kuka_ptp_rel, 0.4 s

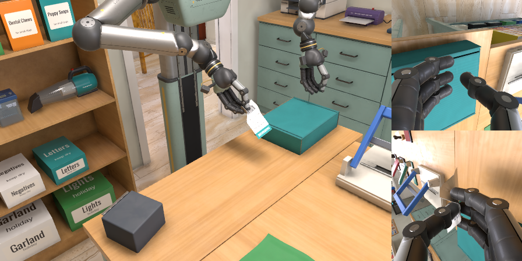R joints 51 69 -77 130 -24 -54 -78, 550 -238 182, 76 9 -64, -64 -8 -77, 0, tips 0 -5 144, 23 1 145, 0 8 147, -23 3 145. L joints 89 34 -106 105 -60 -28 -30, 590 120 135, 43 -8 -90, 90 -9 43, 8, tips 0 14 145, 23 -13 146, 0 -12 146, -23 -12 146. Torso joints 882. Base. Camera 1220 -960 706, -67 52 -52, 64 76 -7

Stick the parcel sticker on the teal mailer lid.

R: PTP_REL {A1 -0.01, A2 -15.63, A3 3.37, A4 -2.66, A5 -16.64, A6 -12.24, A7 13.99}
L: PTP_REL {A1 1.18, A2 -6.15, A3 1.17, A4 -10.05, A5 -5.08, A6 9.20, A7 1.90}
L: GRIP(8.1)
SET_torso({t1 0.8})
